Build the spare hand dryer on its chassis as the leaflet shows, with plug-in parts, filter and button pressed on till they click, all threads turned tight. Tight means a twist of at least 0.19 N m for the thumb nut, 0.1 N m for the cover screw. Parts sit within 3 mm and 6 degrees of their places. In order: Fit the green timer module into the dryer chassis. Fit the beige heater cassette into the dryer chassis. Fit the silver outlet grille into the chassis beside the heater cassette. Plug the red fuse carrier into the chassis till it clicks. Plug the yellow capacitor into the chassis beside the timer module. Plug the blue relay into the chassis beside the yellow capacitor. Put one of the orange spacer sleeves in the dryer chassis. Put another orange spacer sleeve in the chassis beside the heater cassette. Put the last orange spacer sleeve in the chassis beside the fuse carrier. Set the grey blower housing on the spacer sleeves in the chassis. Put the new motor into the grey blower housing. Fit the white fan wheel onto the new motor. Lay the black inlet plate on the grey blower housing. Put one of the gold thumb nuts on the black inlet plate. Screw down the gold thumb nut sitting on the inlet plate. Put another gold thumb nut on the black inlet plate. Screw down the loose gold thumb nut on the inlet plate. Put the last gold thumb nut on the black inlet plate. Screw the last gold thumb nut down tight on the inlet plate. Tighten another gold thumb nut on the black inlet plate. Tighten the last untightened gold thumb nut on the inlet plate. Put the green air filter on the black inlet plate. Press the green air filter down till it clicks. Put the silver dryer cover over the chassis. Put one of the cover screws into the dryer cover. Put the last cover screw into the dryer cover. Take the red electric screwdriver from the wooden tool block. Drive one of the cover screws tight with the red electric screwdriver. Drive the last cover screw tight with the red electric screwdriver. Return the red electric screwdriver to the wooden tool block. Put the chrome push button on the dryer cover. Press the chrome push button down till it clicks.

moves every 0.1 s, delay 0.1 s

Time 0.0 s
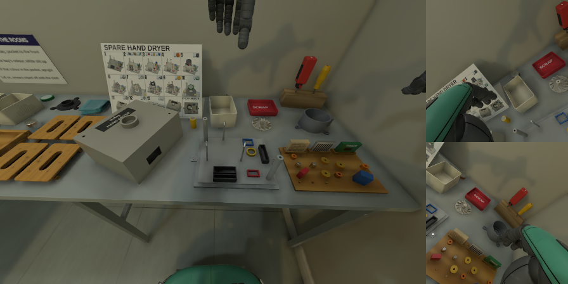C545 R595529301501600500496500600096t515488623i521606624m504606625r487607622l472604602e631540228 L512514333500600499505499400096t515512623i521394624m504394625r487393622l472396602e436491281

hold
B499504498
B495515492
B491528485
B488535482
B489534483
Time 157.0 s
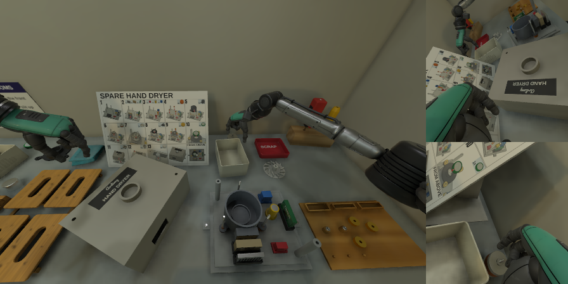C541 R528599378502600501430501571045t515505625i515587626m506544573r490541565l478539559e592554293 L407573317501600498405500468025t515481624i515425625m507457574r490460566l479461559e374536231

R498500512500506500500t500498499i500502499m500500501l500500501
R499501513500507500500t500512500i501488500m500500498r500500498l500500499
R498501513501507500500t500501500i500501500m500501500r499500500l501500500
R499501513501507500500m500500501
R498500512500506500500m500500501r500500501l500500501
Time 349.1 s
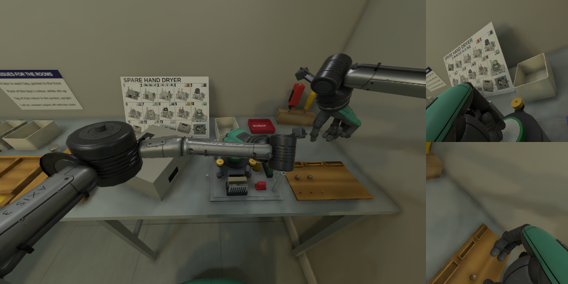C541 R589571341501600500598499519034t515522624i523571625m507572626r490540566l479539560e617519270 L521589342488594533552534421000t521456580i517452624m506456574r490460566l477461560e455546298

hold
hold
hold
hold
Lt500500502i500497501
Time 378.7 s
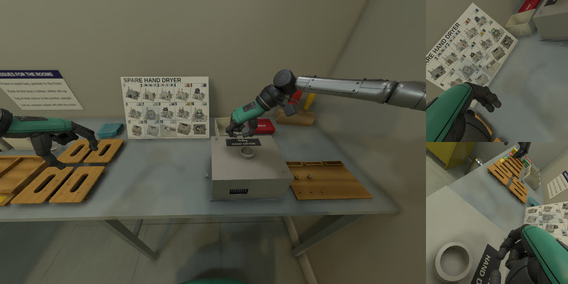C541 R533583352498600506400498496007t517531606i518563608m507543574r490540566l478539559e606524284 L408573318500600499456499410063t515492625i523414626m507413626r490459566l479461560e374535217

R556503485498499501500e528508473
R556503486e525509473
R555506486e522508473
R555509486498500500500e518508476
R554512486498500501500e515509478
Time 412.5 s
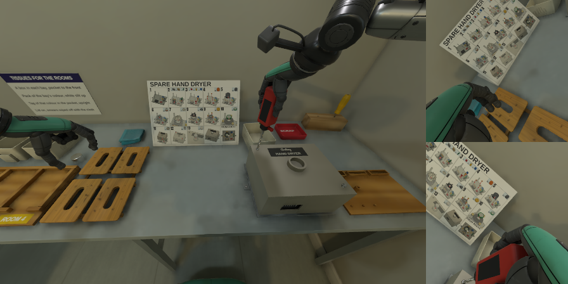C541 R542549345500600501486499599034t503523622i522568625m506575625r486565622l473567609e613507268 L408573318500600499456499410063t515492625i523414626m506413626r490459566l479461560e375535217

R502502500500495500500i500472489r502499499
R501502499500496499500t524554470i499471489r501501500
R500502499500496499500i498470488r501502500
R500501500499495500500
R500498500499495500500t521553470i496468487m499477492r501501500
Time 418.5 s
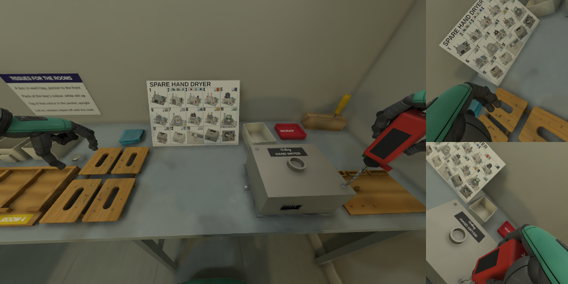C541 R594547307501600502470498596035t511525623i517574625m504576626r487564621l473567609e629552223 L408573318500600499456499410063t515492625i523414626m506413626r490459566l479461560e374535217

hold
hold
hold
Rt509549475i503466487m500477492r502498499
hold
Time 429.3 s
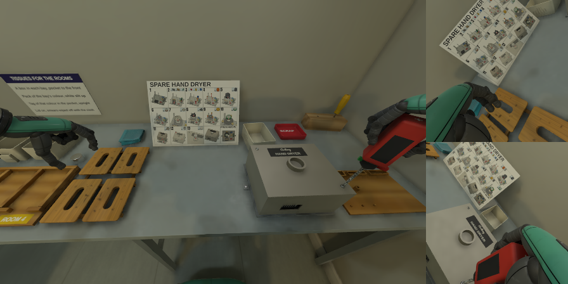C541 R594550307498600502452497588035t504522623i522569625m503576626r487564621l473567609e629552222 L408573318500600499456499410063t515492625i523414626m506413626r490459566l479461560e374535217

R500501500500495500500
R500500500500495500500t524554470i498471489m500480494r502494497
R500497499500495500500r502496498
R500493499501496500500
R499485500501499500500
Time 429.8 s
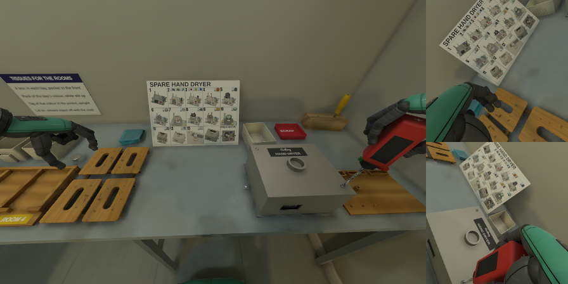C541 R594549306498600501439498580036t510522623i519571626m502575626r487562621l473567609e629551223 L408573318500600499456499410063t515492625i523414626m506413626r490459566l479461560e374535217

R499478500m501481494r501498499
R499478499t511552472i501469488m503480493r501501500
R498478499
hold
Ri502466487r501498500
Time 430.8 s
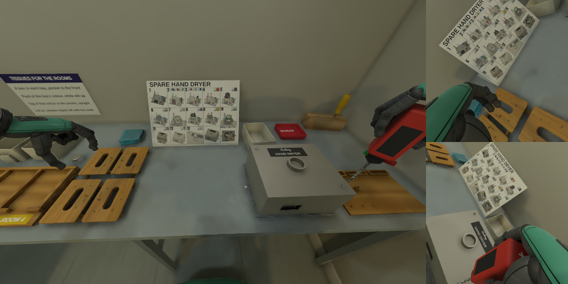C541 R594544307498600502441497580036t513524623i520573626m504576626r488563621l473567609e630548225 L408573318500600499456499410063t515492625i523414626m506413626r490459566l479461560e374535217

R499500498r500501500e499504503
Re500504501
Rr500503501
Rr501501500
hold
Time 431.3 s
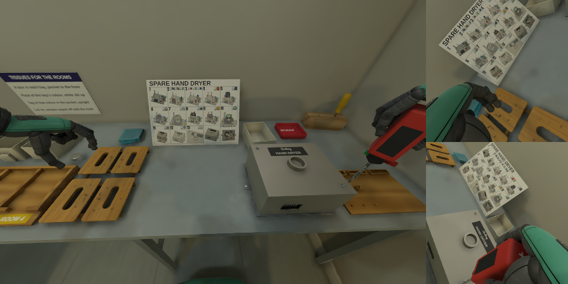C541 R594544306498600502441498580036t513524623i519573626m503576626r487562621l473567609e630548225 L408572318500600499456499410063t515492625i523414626m506413626r490459566l479461560e374535217

R500496499
R500493499
R500493500
Rt507550473r501500500
hold
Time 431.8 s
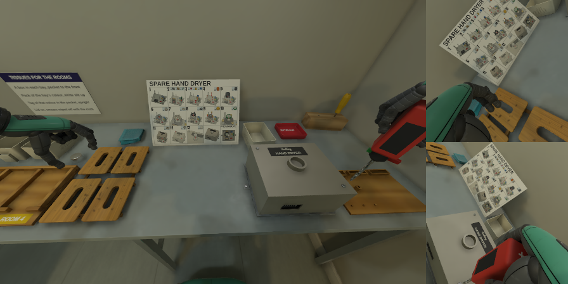C541 R594542306498600502441498580036t513524623i519573626m503576626r487562620l473567609e630548226 L408572318500600499456499410063t515492625i523414626m506413626r490459566l479461560e374535217

hold
hold
hold
R500498501
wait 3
B502498500
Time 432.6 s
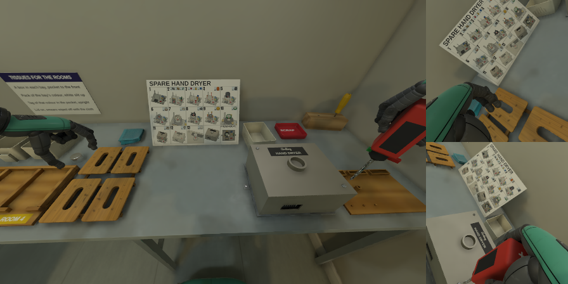C541 R594542306498600502441498580036t513524623i519573626m503576626r487562620l473567609e630547227 L408572318500600499456499410063t515492625i523414626m506413626r490459566l479461560e374535217

B509490500
B518479500
B527469500
Rt506550473 B533461499
B538456499
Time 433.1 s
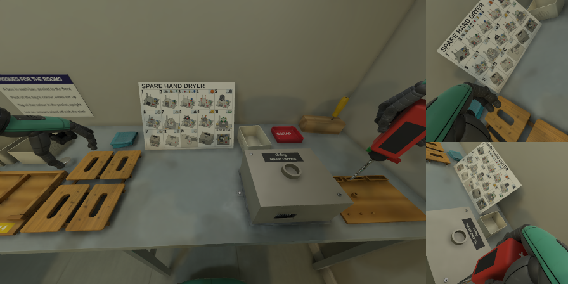C541 R594541306499600502441498580036t513524623i519573626m503576626r487562620l473567609e629547225 L409572318501600499456500410063t515492625i523414626m506413626r490459566l479461560e373535216

B539455499
B538456500
B534460500
B529467500
B521476499
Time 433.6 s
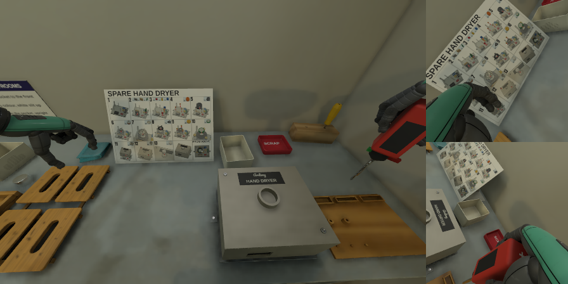C541 R594542306498600502441498580036t512524623i519573626m503576626r487563621l473567609e628547224 L408572318500600499456499410063t515492625i523414626m506413626r490459566l479461560e372535215

B512486499
hold
hold
hold
hold
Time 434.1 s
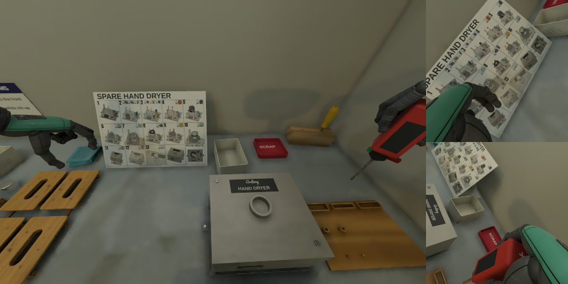C541 R594541306498600502441498580036t512524623i519573626m503576626r487563621l473567609e631547227 L408572318500600499456499410063t515492625i523414626m506413626r490459566l479461560e375535218

hold
R504498512500503500500
R505496524500507500500
R506499538500512500500
R508504550500515500500
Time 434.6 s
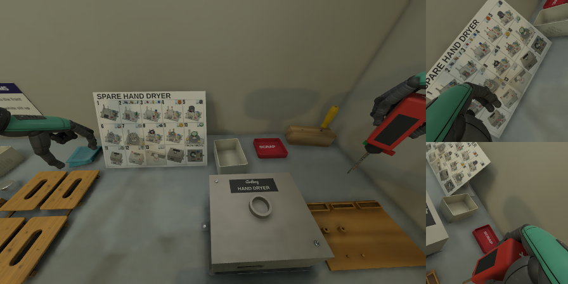C541 R596541316498600502449498586036t512524623i519573626m503576626r487563621l473567609e631542231 L408572318500600499456499410063t515492625i523414626m507413626r490459566l479461560e374535217

R511507558500516500500
R512509560500517500500
R512510559501518499500
R511511558501518499500
R511511558501518500500e488474535
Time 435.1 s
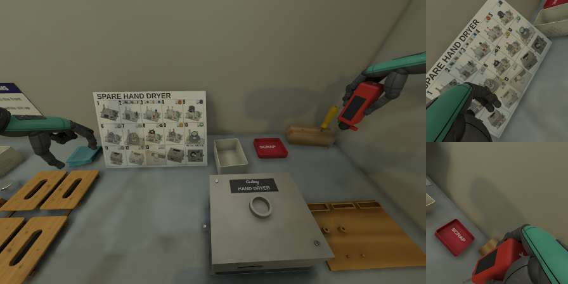C541 R601546347499600501478499597036t512524623i519573626m503576626r487563621l473567609e629528247 L408572318500600499456499410063t515492625i523414626m506413626r490459566l479461560e374535217

R511512558501517500500
R512512558501517499500
R511515558501517499500
R511515557501517499500t506550473m502478492r501499500
R511516553501516499500e467492545
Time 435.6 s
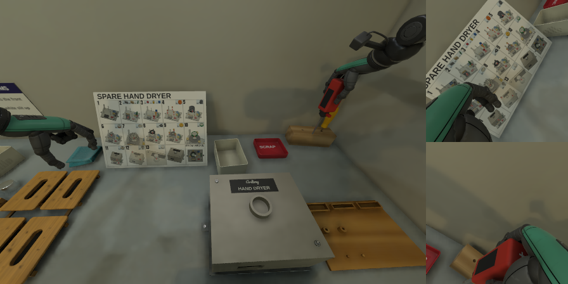C541 R607554377500600501508499600036t511524623i519573626m504576626r487563621l473567609e617518270 L408572318500600499456499410063t515492625i523414626m506413626r490459566l479461560e374535217

R508514541501513500500
R505511527502509500500
R503506513501505499500
hold
hold
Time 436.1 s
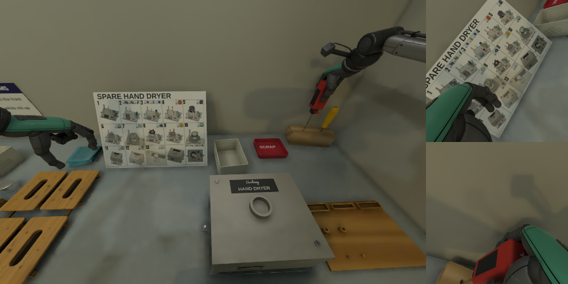C541 R610560391500600501522499597035t509524623i519573626m505576626r487564621l473567609e607519281 L408572318500600499456499410063t515492625i523414626m506413626r490459566l479461560e374535217

R500498499501500500500
Rt510549474r501497499
hold
R499499499501501499500
R498501499502503499500
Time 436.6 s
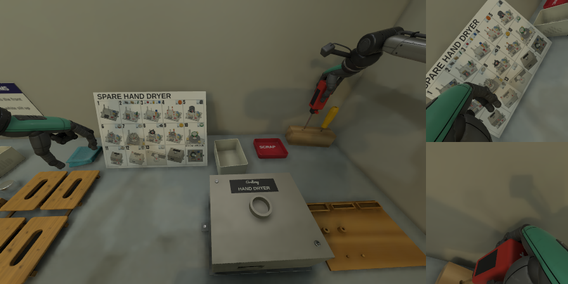C541 R610560391500600502523498597035t510524623i519573626m505576626r487563621l473567609e607519281 L408572318500600499456499410063t515492625i523414626m506413626r490459566l479461560e374535217

R498502499502503500500
R498502499502503500500
R499503499
R500504499
hold
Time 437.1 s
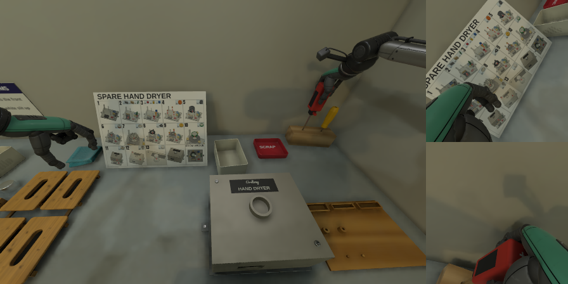C541 R609562391501600505527495596035t510524623i519573626m505576626r487563621l473567609e609519280 L408572318500600499456499410063t515492625i523414626m506413626r490459566l479461560e374535217

R500500500
Rt510550473m500478492
hold
hold
hold
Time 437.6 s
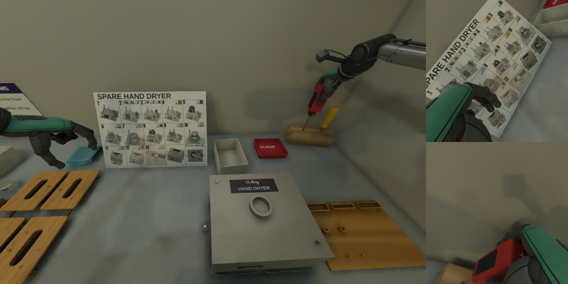C541 R609563391501600505527495596036t511524623i519573626m505576626r487563621l473567609e609519280 L408572318500600499456499410063t515492625i523414626m506413626r490459566l479461560e374535217

hold
R499497499
hold
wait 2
R500507499
R500516499
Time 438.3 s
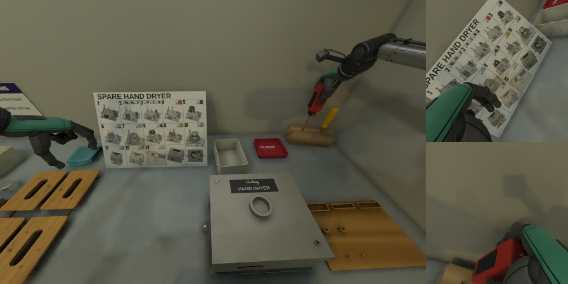C541 R609562391501600505527495596036t511524623i519573626m505576626r487563621l473567609e609519280 L408572318500600499456499410063t515492625i523414626m506413626r490459566l479461560e374535217

R500523499
R500523499
R500521499e501504502
R500516499
R499510499
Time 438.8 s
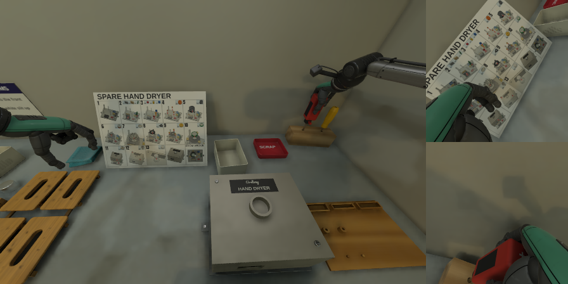C541 R609575391501600505527495596036t511524623i519573626m505576626r487563621l473567609e610523280 L408573318500600499456499410063t515492625i523414626m506413626r490459566l479461560e374535217

R500507499
R500503500t510550473
hold
hold
R499501499t504528491i500482496m500489497r500499500 L490503500500497500500
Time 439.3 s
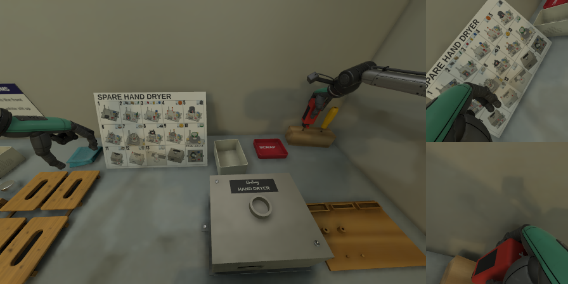C541 R609578391501600505527495596036t512524623i519573626m505576626r487562621l473567609e610524280 L408573318500600499456499410063t515492625i523414626m506413626r490459566l479461560e375535217

Rt499500500i500499500m500500501r500501500 L478508500500494500500t500490500i500505500m500506499r500500499l500500499
Rt499499500i500501500m500501500l500501500 L463514501500491500500t500499500i500502500m500502500r500501500l500499500
Rt499499500i500501500m500502500r500503500l500502500 L453518502500489500500t500492499i500505500m500505499r500501499
R500501500t500499499i499501499m500502499r500503500l500503500 L448520502500487500500t500502500i500499500m500499500r500501500l500500501
Rt500498500i499502500m500502500r500504500l500504500 L447521502500487501500t500502500e501502493
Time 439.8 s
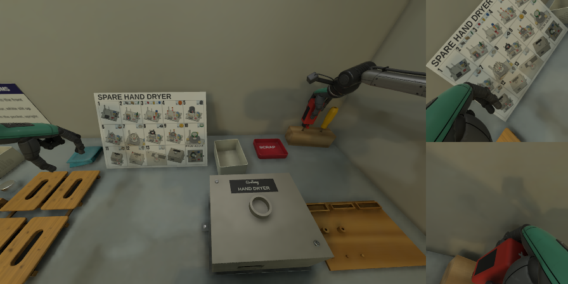C541 R609578391501600505527495596041t512521624i520575626m504578627r487563620l473568609e610524280 L394578318500600499467499406055t515488625i523418626m506417625r490460566l479461559e375535213

Rt501490500i500508500m500507499r500514501l500511500 L446521502500487501500m500499500e500504499
R500498500t502487500i501513499m500510499r500522501l500513500 L446521502500486501500
R500487500t503491500i502508499m500507499r501519501 L447520502500486500500r500499500
R500476500t502497501i501501500m500501500r501508500 L447521501500486500500
R500460501i501497501m500497500l500503500 L446520502500487501500
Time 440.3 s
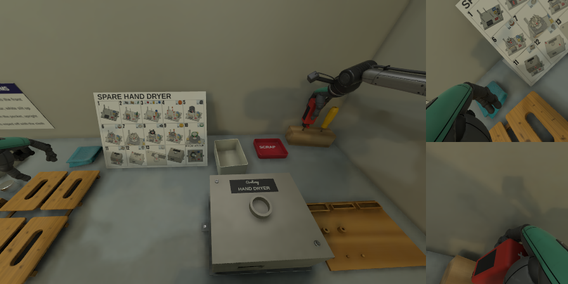C541 R609576391501600505527495596062t514510623i520587625m504588626r487584622l473582609e610523280 L365590318500600498491498400058t515489625i523417626m506417625r490460566l478461560e375535213

R500448500m500496500r500498500l500503500e494482501 L446521502500487501500
R497444494i500498500e496477496 L447521502500486501500
R493451485499500499500 L447522502500486501500
R488474468 L448520503501487501500
R482498453498500500500 L451519502501488501500
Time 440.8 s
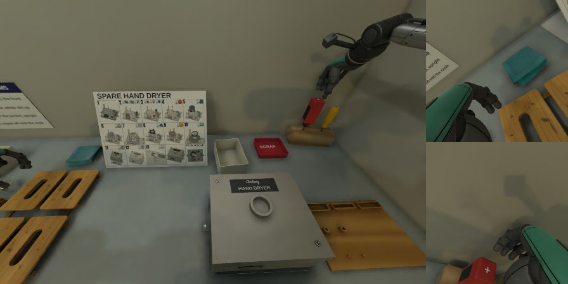C541 R608551387502600505527495596058t514510625i521583626m504584626r488584621l473586609e609514278 L337601318500600498516498401058t515490625i523417626m506417625r490459566l478461560e374536221

R480515446498500501500 L463515501500490501500
R480522446498500501500 L475510501500493501500
R480526448 L487505502
R479528450498500501500
R480529451497500501500
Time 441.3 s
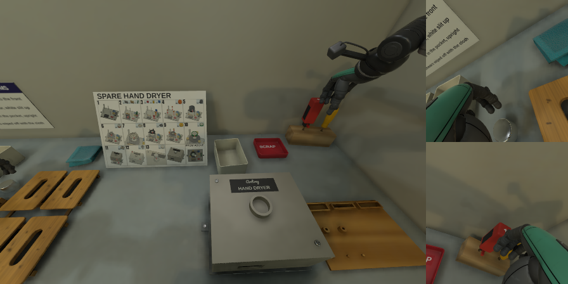C541 R598557361502600503527496596058t514510625i521583626m504584626r488584621l473586609e624521258 L319608319500600498531498405058t515490625i523417626m506417625r490459566l478461560e374539232

R481528454
R485523463
R490517475
R495510487
hold
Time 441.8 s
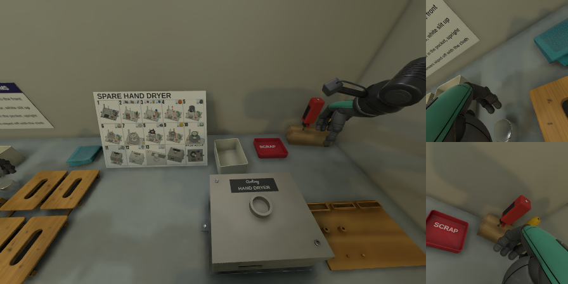C541 R590570341501600502528498596058t514510625i521583626m504584626r488584621l473586609e630532245 L319608319499600498531499405058t515490625i523417626m506417625r490459566l478461560e374539232

hold
hold
hold
hold
R500501500 L499500499
hold
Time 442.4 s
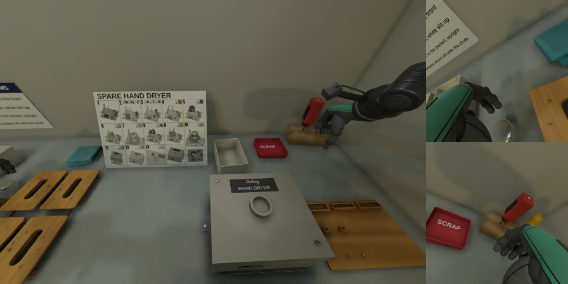C541 R589571339501600501527499596058t514510625i521583626m504584626r488584622l473586609e630532244 L319608319499600498531499405058t515490625i523417626m506417625r490459566l478461560e374539232

hold
hold
L497507500500499500500t500495500i500505500m500505500
L495513500
L494514499m500505500
L495510499501500501500t500496500i500505500m500505500
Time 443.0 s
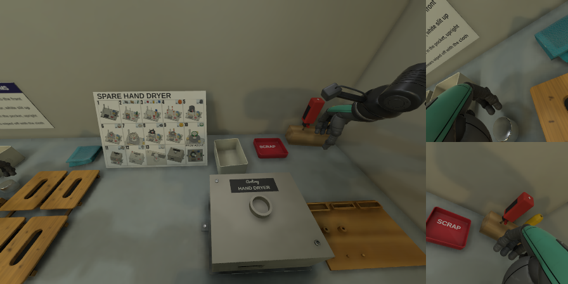C541 R589571339501600501527499596058t514510625i521583626m504584626r488584621l473586609e630532245 L317611319499600498532498405051t515486625i523420626m506420625r490459566l478461560e375540234

L497505500t500496500i500505500m500505500
L500501500t500496500i500505500m500505500
Lt500496500i500506500m500505500
Lt500495500i500506500m500505500
Lt500495500i500506500m500505500
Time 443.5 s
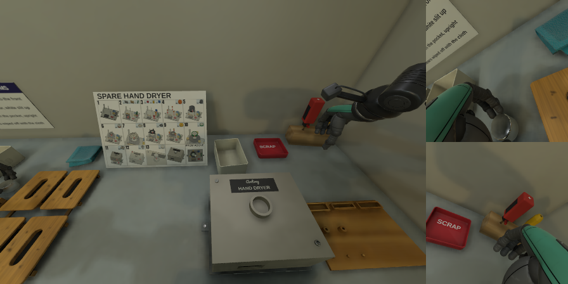C541 R589571339501600501527499596058t514510625i521583626m504584626r488584621l473586609e630532244 L316613318498600499532499405037t515480625i523428626m506428625r490459566l478461560e375541235

Lt500500499i500501500m500502500
Lt500492498i500504499m500503499r500500499l501500499
Lt501484497i499507498m500506498r500500497l501500497
Lt502478495i499510497m499508497
Lr500500497l501500497
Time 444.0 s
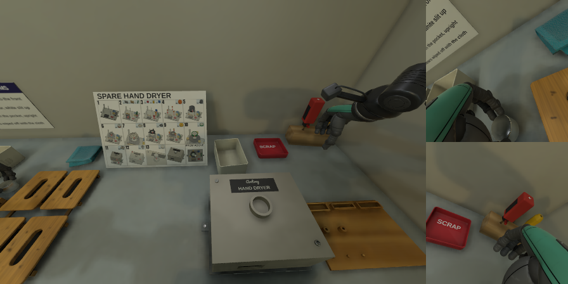C541 R589571339501600501527499596058t514510625i521583626m504584626r488584621l473586609e630532244 L316613318498600499532499405033t515479624i524431626m506430625r490460565l479461559e375541235

Lt502479495i499511497m500510497r500500497l501500497
hold
Lr500500497l500500498
Lr500500497l500500498
L501498500
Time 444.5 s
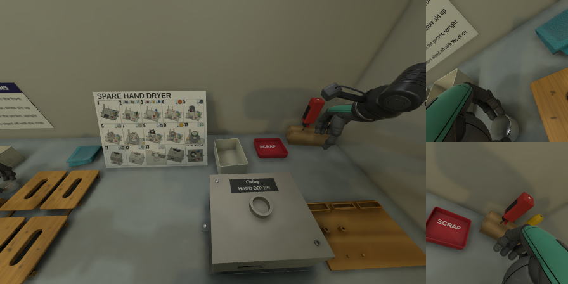C541 R589571339501600501527499596058t514510625i521583626m504584626r488584621l473586609e630532244 L316613318498600499532499405032t515478624i524431625m507431625r491460560l479461555e375541235

L504489500500501500500r499499498l500499498
L510478501500503500500
L525469503500507500500
L540466504500511500500r500499499l500499499
L550468504500514500500
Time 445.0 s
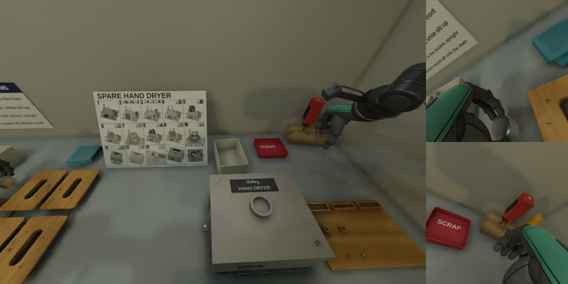C541 R589571339501600501527499596058t514510625i521583626m504584626r488584621l473586609e630532244 L321606319498600499527499404032t515478624i524431625m507431625r490459557l479460552e374538230

L555473504499516500500
L557478505499517499500r500499499l500499499
L559481504500518499500
L560484502500518499500e500500490
L560485501499518499500e500501494
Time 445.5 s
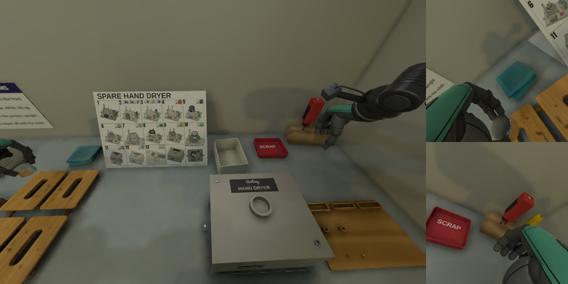C541 R589571339501600501527499596058t514510625i521583626m504584626r488584622l473586609e630532244 L353591322498600500495499400032t515478624i524431625m507431625r490458556l478458551e374535218

L560487501499518499500e500501498
L560488500500518499500
L560490499499518499500
L560490498499518499500
L560491497500518499500
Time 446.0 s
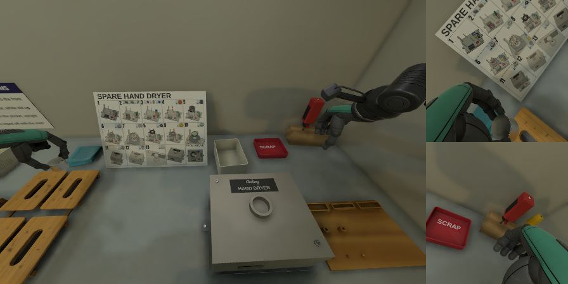C541 R589571340501600501527499596058t514510625i521583626m504584626r488584621l473586609e630532245 L385585323498600499463499407032t515478624i524431625m507431625r490458556l478458551e374535219

L560491496500518499500
L560491495499518499500
L559492494499517499500
L558493493500517499500
L558493492500518499500
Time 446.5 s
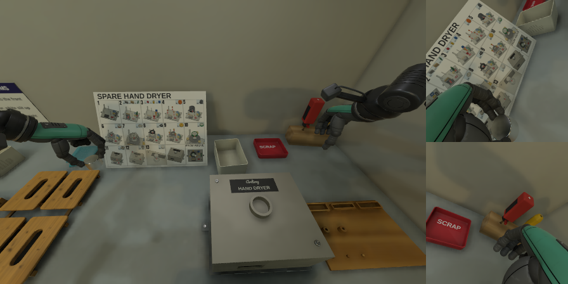C541 R589571340501600501527499596058t514510625i521583626m504584626r488584621l473586609e630532245 L417580321499600499436499424032t515478624i524431625m507431625r490458556l478458551e374535226

L559493491500518500500
L559494491500518500500t503479495m499510496r500499500
L558494490500518499500e504498532
L558495489499517499500
L557495488500517499500
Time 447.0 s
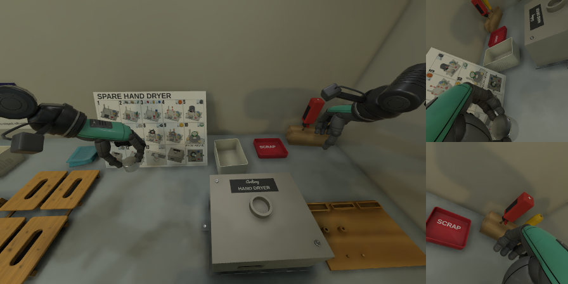C541 R589571340501600501527499596058t514510625i521583626m504584626r488584622l473586609e630532245 L445577317499600499415499447032t516478624i524431625m506431625r490457556l478458551e375536239

L557496486500517499500
L558495485500512499500
L558496485500505500500e520495540
L557496484e523492539
L557496482500500499500e526491538
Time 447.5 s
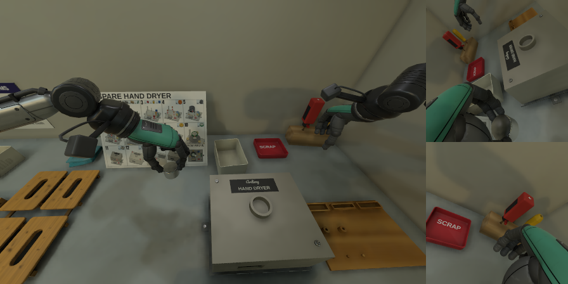C541 R589571340501600501527499596058t514510625i521583626m504584626r488584622l473586609e630532245 L480575310499600499405498468032t516478624i524431625m506431625r490457556l478458551e386534265

L557497481
L557498481
L557499480
L557498479e547490535
L556499478e548487530
